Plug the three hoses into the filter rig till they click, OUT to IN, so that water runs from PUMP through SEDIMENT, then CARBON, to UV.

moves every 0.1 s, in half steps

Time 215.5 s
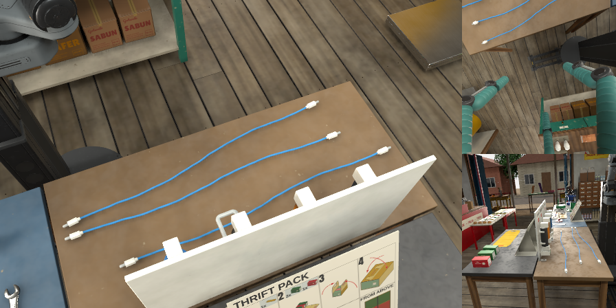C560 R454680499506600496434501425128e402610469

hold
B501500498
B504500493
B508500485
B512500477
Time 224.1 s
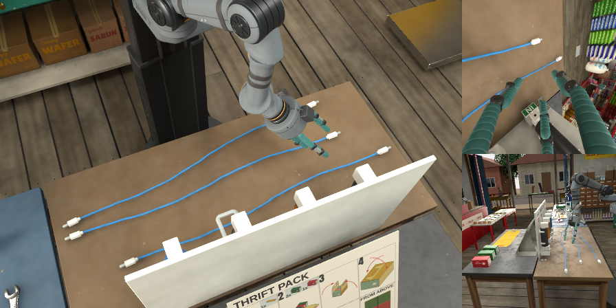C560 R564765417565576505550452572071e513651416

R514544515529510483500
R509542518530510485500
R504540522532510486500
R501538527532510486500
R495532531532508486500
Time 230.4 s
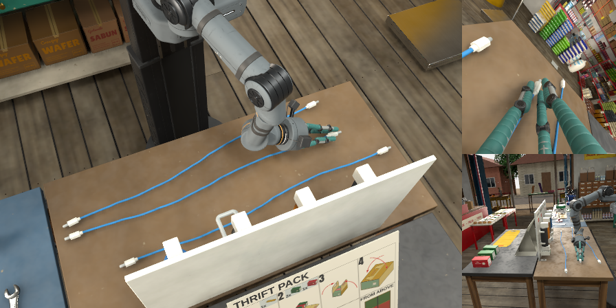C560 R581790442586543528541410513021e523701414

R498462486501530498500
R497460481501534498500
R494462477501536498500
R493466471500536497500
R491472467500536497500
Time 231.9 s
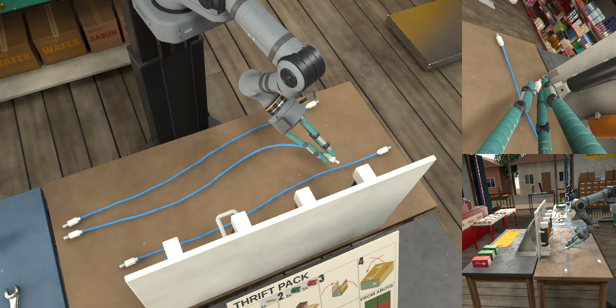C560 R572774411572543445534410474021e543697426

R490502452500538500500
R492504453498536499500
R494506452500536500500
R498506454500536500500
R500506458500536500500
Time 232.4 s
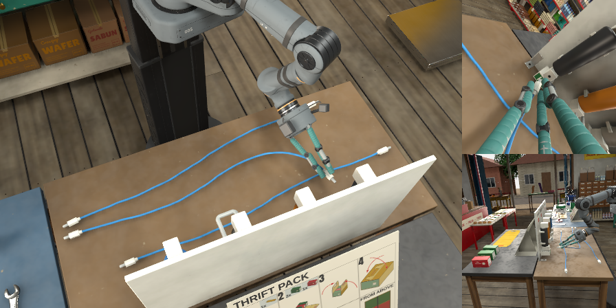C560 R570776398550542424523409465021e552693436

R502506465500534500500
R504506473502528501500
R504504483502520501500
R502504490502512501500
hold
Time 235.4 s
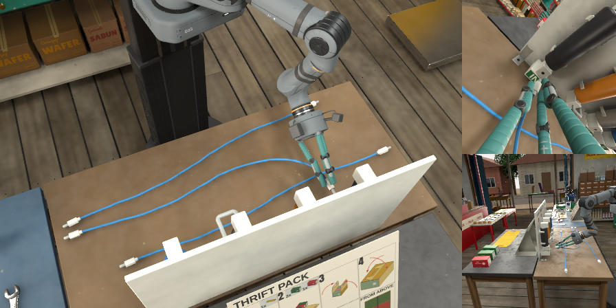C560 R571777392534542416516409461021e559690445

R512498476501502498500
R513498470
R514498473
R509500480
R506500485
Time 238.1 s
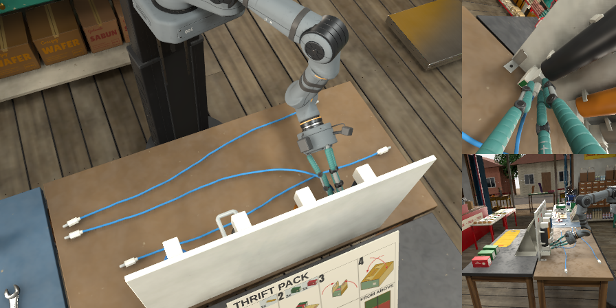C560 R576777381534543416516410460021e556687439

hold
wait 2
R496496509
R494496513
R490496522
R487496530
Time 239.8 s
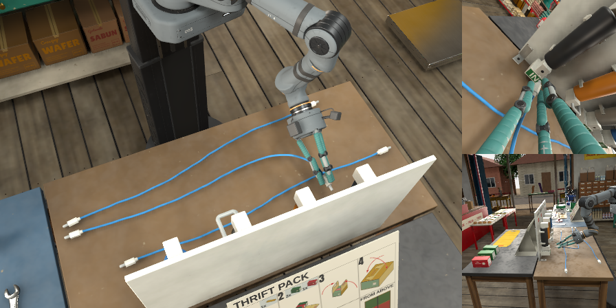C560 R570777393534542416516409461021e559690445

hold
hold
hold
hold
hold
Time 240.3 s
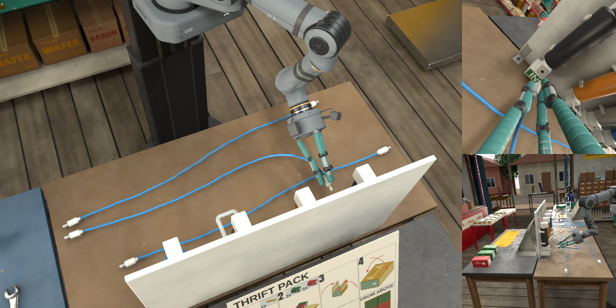C560 R570777393534542416516409461021e559689445

hold
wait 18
R505500493
R509502484498500499500
R514504473497502498500
R518504467497502498500
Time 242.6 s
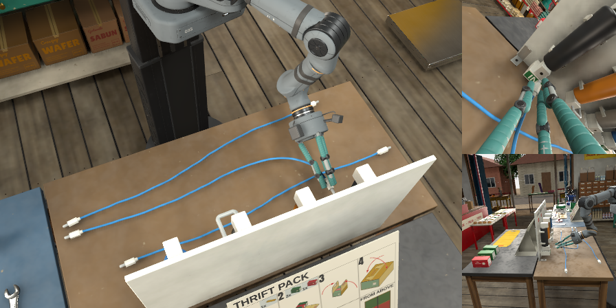C560 R571777390534541415515409462021e558690444

R519502469498500499500
R515500474
R509500480
R506500485
R502500490
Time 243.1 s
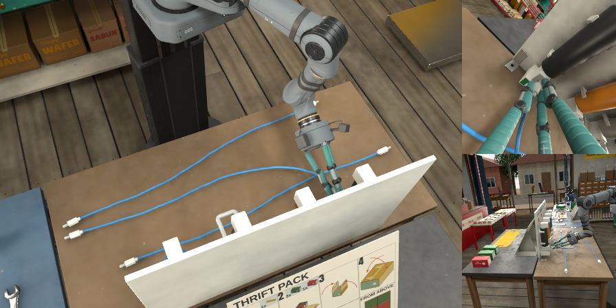C560 R575778384534540415515408463021e557690441

R503498492498500499500
R502498494
hold
hold
hold
R502498490492500497500
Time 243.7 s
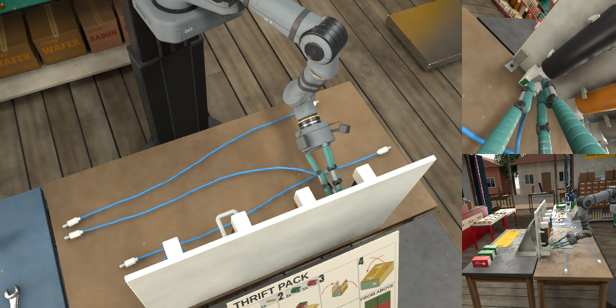C560 R575778383534540415515408463021e556690441

R505498486486500495500
R505496486483500493500
R501496491480500491500
R501496496478500490500
R501496496481502492500
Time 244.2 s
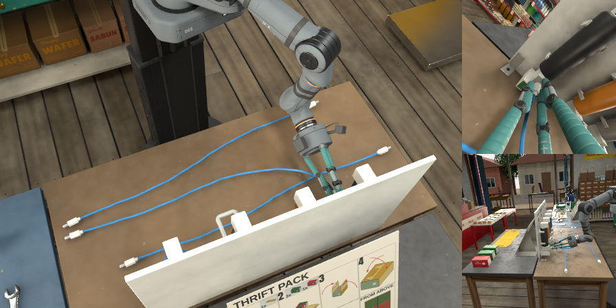C560 R576778382537525411509403477021e555702443

R502496490496502499500
R504492483509500504500
R508492474
R511490466497500498500
R515490461
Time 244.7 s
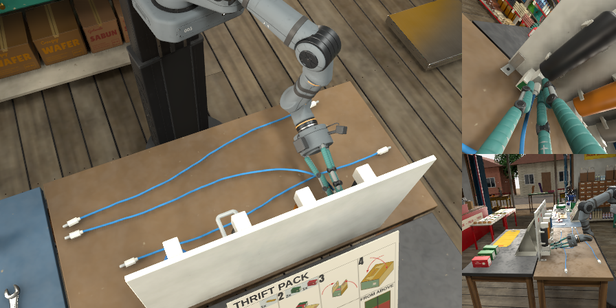C560 R576778382537528411511404474021e555699442

R515488461
R512486465493502495500
R511486471
R505490482495502497500
R501494496497500498500
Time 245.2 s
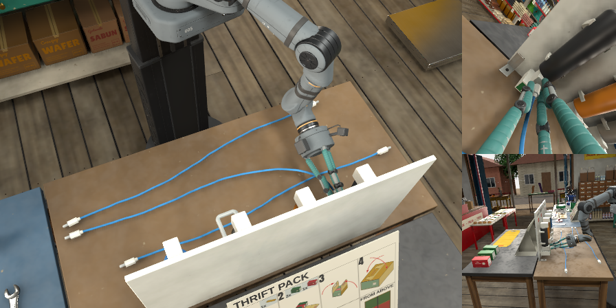C560 R577778380536529411511404474020e555699442

R497496500498500499500
R495496507
R495496507500502500500
hold
hold
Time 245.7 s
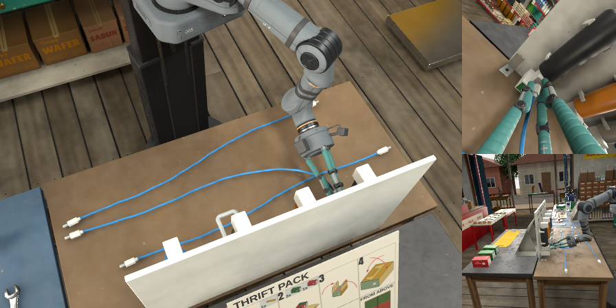C560 R577778380536528411510404474020e555699442

hold
hold
R492496511
R490496518
R487496525
R486496531
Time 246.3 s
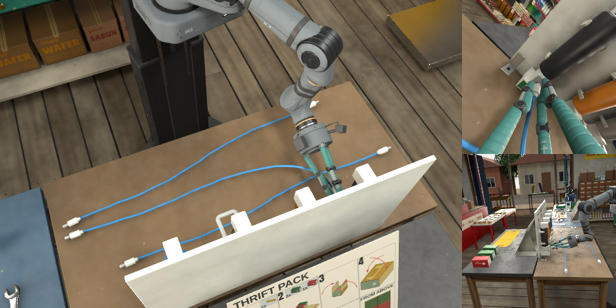C560 R575778384536528411510404474020e556699443

R482496533
R484498530
R481502531
R478502531
R480500525
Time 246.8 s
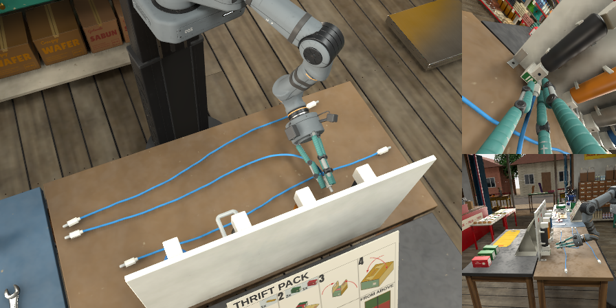C560 R570777392536529411511404473020e558700447

R487498515
R495500507
hold
hold
hold
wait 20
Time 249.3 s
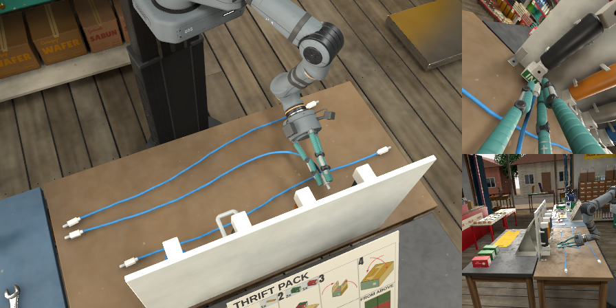C560 R569777394536528411511404474020e558701448

R506500492497500498500
R511500484494500498500
R521502473492500497500
R527502468491502496500
R523502470492502497500
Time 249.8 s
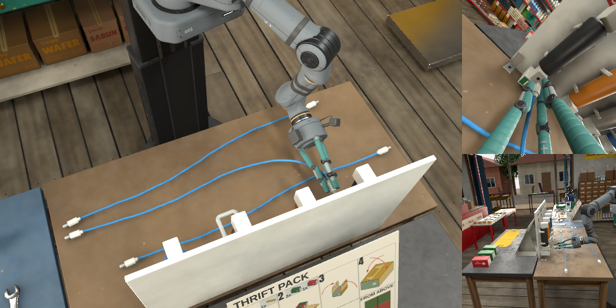C560 R574778387536521409507402481020e557705448

R515502474497500498500
R509500480
R507500483
R505500489500500500500
R505500493
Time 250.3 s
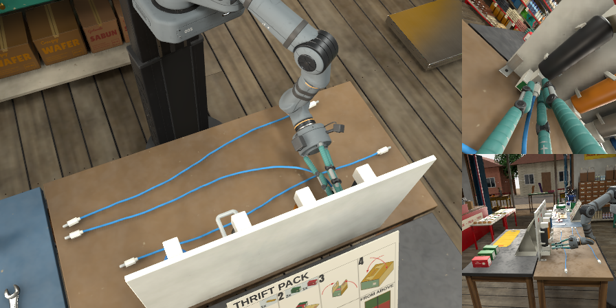C560 R576778383536520409507402482020e555706446

hold
hold
hold
R506498485
R509496477498500499500
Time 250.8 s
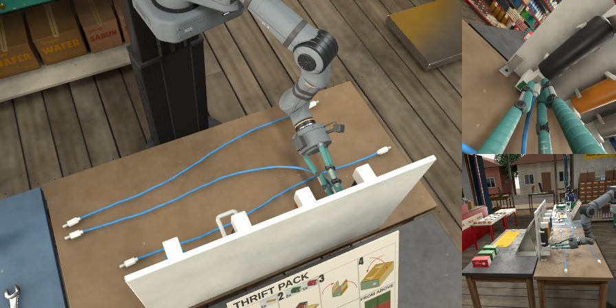C560 R576778383536520409507402481020e555705446

R510496475
hold
R508498481
R507498486498500499510
R506498487
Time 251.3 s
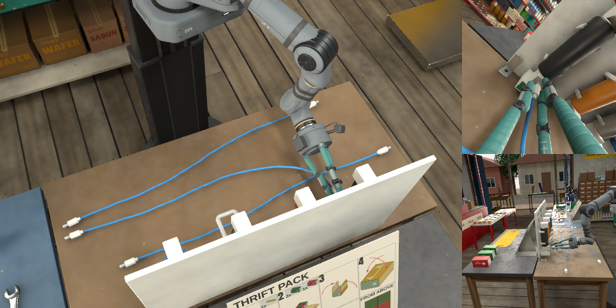C560 R576778382536520409507402482025e555705446

hold
hold
hold
R499500502506500502500
R499500502514498505500
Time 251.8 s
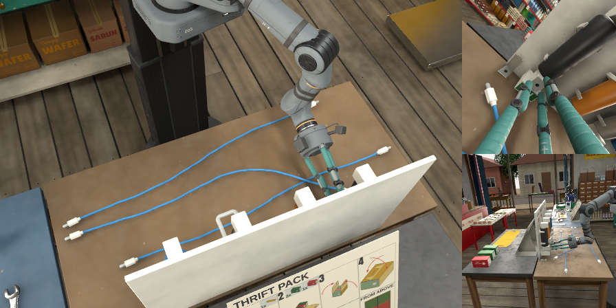C560 R576778382536523409508403479030e555704445

R499498502521498508500
R497498505525498510500
R497498505522498510500
R498500503517498507500
R500500500509500504500
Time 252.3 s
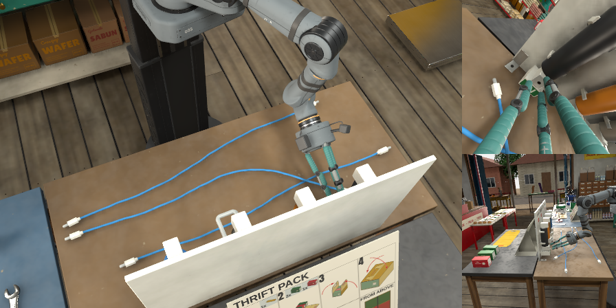C560 R575777383535541416515409462030e556689440

R500500497503500502469
hold
hold
R499500502
hold
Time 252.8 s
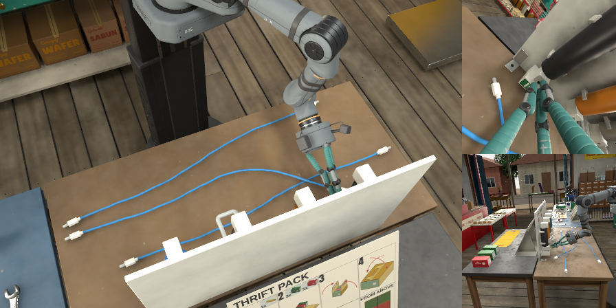C560 R575777383534542416516409461003e556688440

hold
hold
R502500497
R502498494
R503498492498500499500
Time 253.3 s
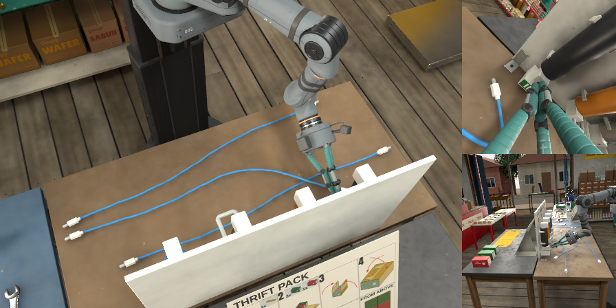C560 R576777382535542416516409461002e556688440

R504498491
R506496485498502499500
R508494479497500498500
R506496480
R505498486498500499500
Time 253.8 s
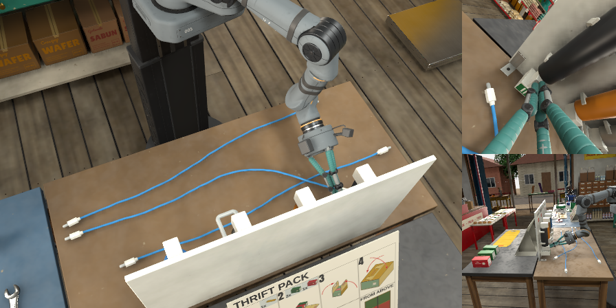C560 R577776379535540415515408463002e555688438

R506498485
R505498489
R501502498500500500500
R495506511503500502500
R493508517
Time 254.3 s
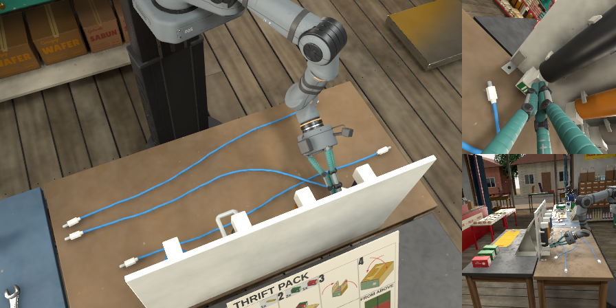C560 R576777380534541416516409462002e555688439

R494502515503500500500
R496502509
hold
hold
hold
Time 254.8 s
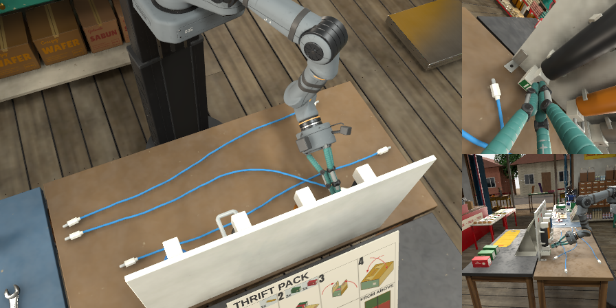C560 R576778382534542416515409461002e556688440

R498498506
R495498514
R492500521500500503500
R488500528
R483500535
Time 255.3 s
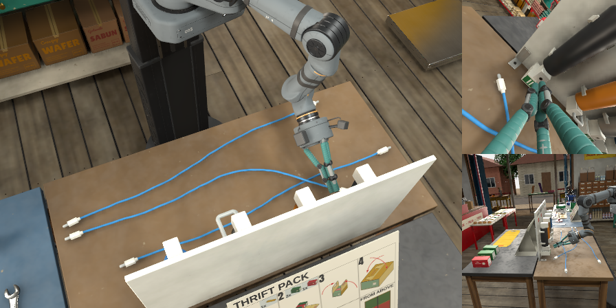C560 R573777387534543416516410460002e557688442

R482500536
R485502529
R488502521
R493500510
hold
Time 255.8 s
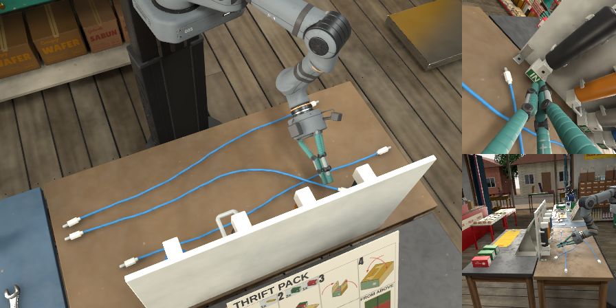C560 R570777393534543416516410461002e559690445

hold
hold
R500502500500498500540
R497502500500492500540
R494504501500484500540
R493506503500478500540
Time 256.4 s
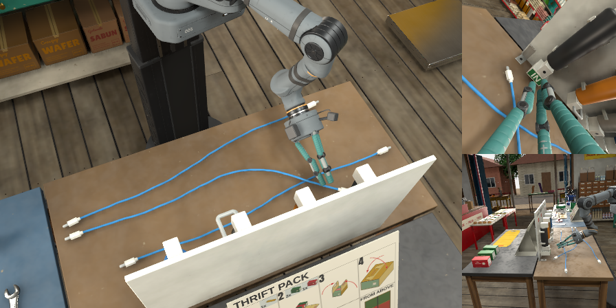C560 R570778393541543419520410462019e557691442

R494508505500472500535
R494510508500466500500e445528432
R493510507500464500500
R491510506500462500500
R493510507498462499500
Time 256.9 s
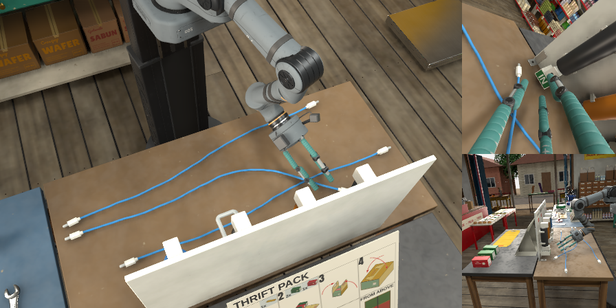C560 R568781395563543435531410470050e541697424

R494510508501464498500
R492508509501464498500
R492508509500462500500
R492510509500462500500
R490510510502462501500
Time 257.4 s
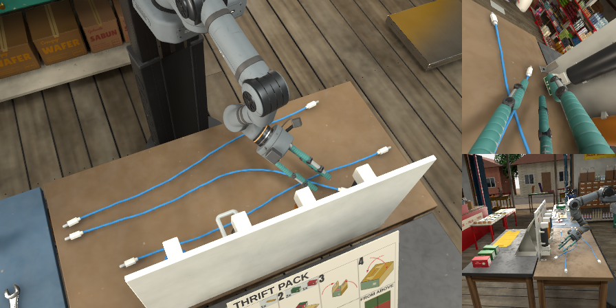C560 R566783397581542459537409481050e521699408

R490508510502466501500
R493506507500472503500
R495504507499480502500
R498502503500488500500
R499502502502494501500
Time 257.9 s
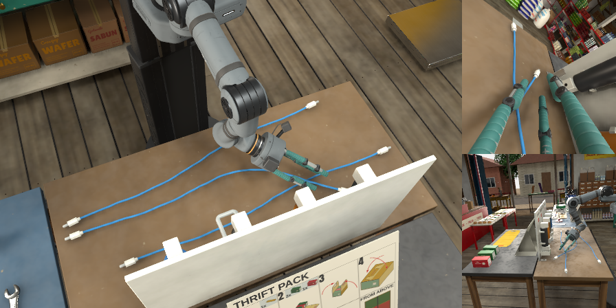C560 R564784399587542475540409489050e508698402

hold
hold
hold
R511502498500500500483
R522506496
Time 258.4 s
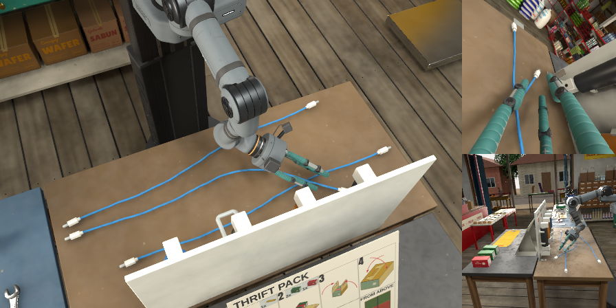C560 R566785399587542476541409489045e508697402

R540512491500498500500
R552516488
R558516487
R555516487
R546516490
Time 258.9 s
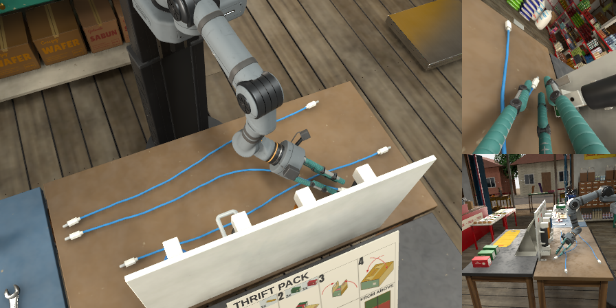C560 R580789396588542477541409489033e517699407

R532518493
R521518495
R512518496500500500500
R508514499
R504508498
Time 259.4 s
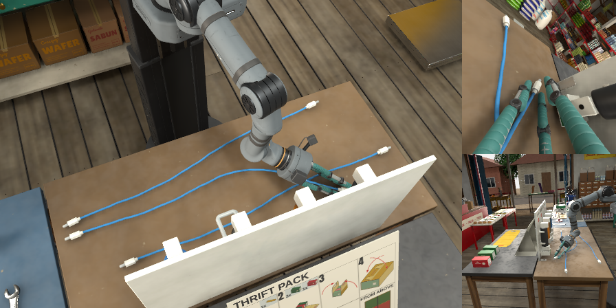C560 R584793395588542477540409489033e520704410

R501506498
R501506498500500500467
R500508497
hold
R501506496500502503500
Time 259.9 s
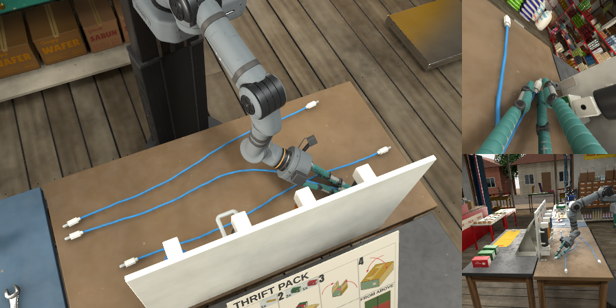C560 R584794395588542477540409489022e520705411

hold
hold
hold
hold
hold
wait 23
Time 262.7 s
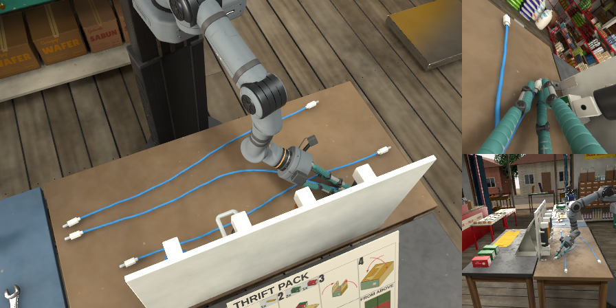C560 R585794395588542477541409489020e520705411

hold
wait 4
R498498499500504500500
R497492500500510500500
R496482502498516499500
R492476504498522499500
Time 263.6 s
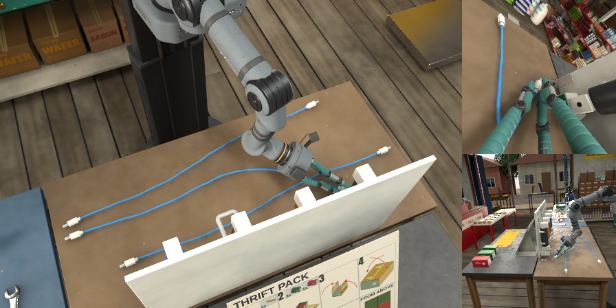C560 R583792395585542469540409486020e523703412

R487470505498530499500
R481468506498534496500
R479470505498536496500
R477472506497536498500
R475474504497536498500
